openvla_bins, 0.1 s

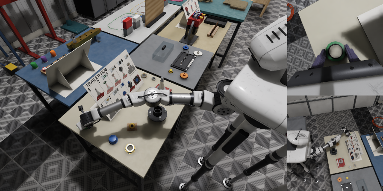R -376 186 1056, -36 29 89, 69 -56 46, 60. Base. Camera 944, 0 -64 -77

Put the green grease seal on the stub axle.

129 124 124 128 128 128 111 128 128 128
